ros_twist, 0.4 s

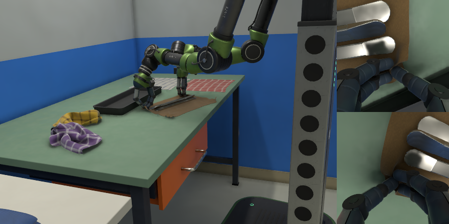R 517 -130 817, 1 1 -100, -20 98 1, 0, tips 0 -1 144, 12 9 146, -12 13 145. L 579 134 815, 0 0 -100, 48 87 -1, 0, tips 0 6 142, 12 -8 145, -12 -7 145. Base. Camera -250 1322 1204, 49 -82 -28, -87 -50 -5

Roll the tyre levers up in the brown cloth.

right_twist: {linear: {x: -0.003, y: 0.001, z: 0.013}, angular: {x: 0.00, y: 0.00, z: 0.00}}
right_gripper: {position: 0.000}
right_thumb: {thumb_x: 0.000, thumb_y: 0.000, thumb_z: 0.000}
right_index: {index_x: 0.000, index_y: 0.000, index_z: 0.000}
right_middle: {middle_x: 0.000, middle_y: 0.000, middle_z: 0.000}
left_twist: {linear: {x: -0.002, y: 0.001, z: 0.013}, angular: {x: 0.00, y: 0.00, z: 0.00}}
left_gripper: {position: 0.000}
left_thumb: {thumb_x: 0.000, thumb_y: 0.000, thumb_z: 0.000}
left_index: {index_x: 0.000, index_y: 0.000, index_z: 0.000}
left_middle: {middle_x: 0.000, middle_y: 0.000, middle_z: 0.000}
cmd_vel: {linear: {x: 0.000, y: 0.000}, angular: {z: 0.000}}
